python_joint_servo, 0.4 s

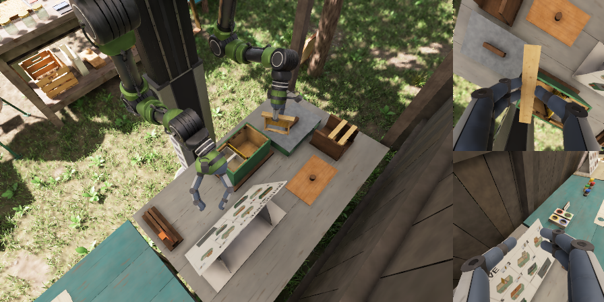R joints -1 -20 138 0 -54 114, 491 -295 406, 58 -58 -58, -70 -71 0, 37, tips 0 -28 145, 12 27 147, -12 27 147. L joints -1 -22 134 30 -89 123, 347 171 276, 4 8 -100, 46 -89 -6, 16, tips 0 16 144, 12 -17 146, -12 -17 146. Torso joints 831. Base. Camera 740 -409 1090, -43 32 -84, 68 73 -6
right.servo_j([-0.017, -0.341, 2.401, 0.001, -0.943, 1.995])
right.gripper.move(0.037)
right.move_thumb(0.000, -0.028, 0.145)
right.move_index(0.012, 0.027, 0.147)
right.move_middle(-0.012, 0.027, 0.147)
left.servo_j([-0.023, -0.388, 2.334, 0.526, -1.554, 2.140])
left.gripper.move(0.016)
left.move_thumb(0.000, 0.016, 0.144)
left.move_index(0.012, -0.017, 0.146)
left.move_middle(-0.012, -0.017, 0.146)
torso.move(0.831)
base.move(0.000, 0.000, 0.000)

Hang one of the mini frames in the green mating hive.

left.servo_j([-0.209, -0.464, 2.372, 0.584, -1.612, 2.025])
left.gripper.move(0.002)
left.move_thumb(0.000, -0.002, 0.137)
left.move_index(0.012, 0.000, 0.139)
left.move_middle(-0.012, 0.000, 0.139)
